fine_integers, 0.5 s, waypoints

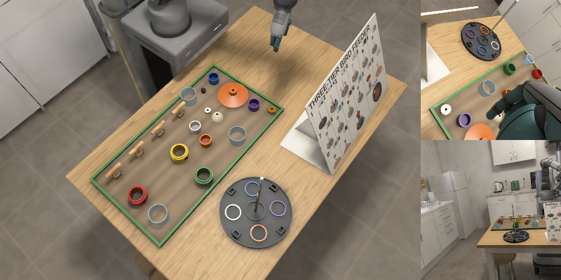R 467 64 277, -5 25 -97, 17 -95 -25, 29, tips 13 9 105, 13 66 106, 5 37 62. Base. Camera 805 -573 1001, -35 32 -88, 76 65 -7
46679,6386,27682,-28735,-2615,344,2947,1299,921,10486,1285,6605,10569,510,3650,6201,0,0,0

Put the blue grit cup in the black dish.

30890,528,13953,-30351,-2552,6115,3140,1299,921,10386,1285,7005,10569,510,3650,6301,24,4,6
